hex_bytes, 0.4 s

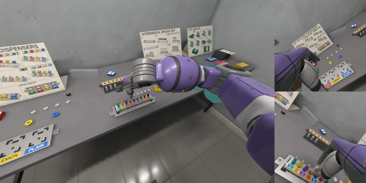R -41 342 328, -2 100 4, -42 -4 91, 6, tips 15 30 125, 16 59 126, 7 45 67, -10 41 60. L -439 118 6, 0 100 0, 43 0 -90, 96, tips 15 12 123, 21 -106 124, 4 -106 125, -13 -107 122. Base. Head -25 45. Camera 441, 0 70 71, 100 0 0

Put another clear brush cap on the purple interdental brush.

8AFBBA70E82A7F2800D697FE7D68007F486A7F17F47F38508007F0844800800800800800800000800800800800800800800800800800800800800800800800800
